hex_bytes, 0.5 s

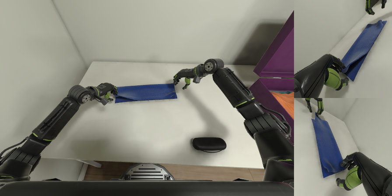R 205 494 485, -3 100 4, -74 -5 67, 41, tips 15 19 124, 21 74 125, 4 75 125, -13 75 121, -27 77 109. L -204 524 420, 10 98 19, -41 22 -89, 26, tips 15 -26 125, 21 -67 126, 4 -68 125, -13 -68 122, -28 -70 109. Base. Head 0 52. Camera 585, 0 79 62, 100 0 0

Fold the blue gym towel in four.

80080080080080080093E8008008008008008008008008008008008008008008008398899497337F2800BA58008008008008008007FF80480C800800800800800800800800800800800
